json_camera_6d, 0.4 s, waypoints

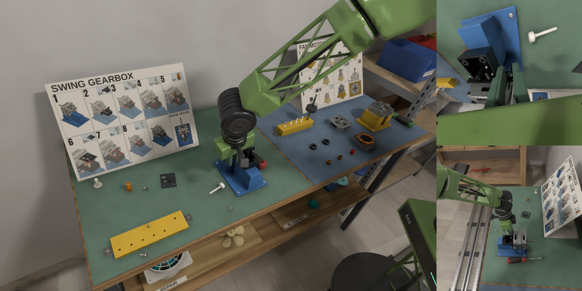R 44 53 844, 0 56 83, -86 43 -29, 14. Base. Camera 680, 8 -74 -67
{"arm": {"position": [0.044, 0.053, 0.844], "rotation": [0.516, 0.711, -0.478, -0.856, 0.429, -0.287], "gripper": 0.014}, "base": [0.000, 0.000, 0.000]}

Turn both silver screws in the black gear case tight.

{"arm": {"position": [0.044, 0.045, 0.831], "rotation": [0.518, 0.711, -0.475, -0.856, 0.431, -0.287], "gripper": 0.014}, "base": [0.000, 0.000, 0.000]}
